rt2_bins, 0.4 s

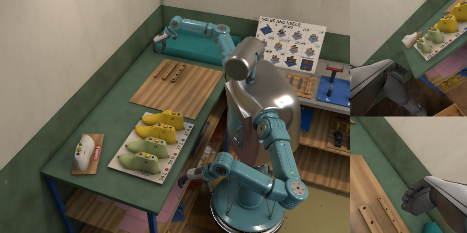R 373 -735 972, 0 -1 -100, 94 -35 1, 5, tips 16 38 124, 24 56 125, 6 58 125. L 449 350 997, 0 0 -100, -87 50 0, 96, tips 15 12 123, 21 -106 124, 4 -106 125. Base. Camera 718 1247 2246, -15 -72 -67, -97 23 -3

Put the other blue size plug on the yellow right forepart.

0 162 199 128 128 127 178 255 128 128 128 128 128 128 128 127 128 128 128 128 128 128 128 0 128 128 128 128 128 128 128 128 128 128 128 128
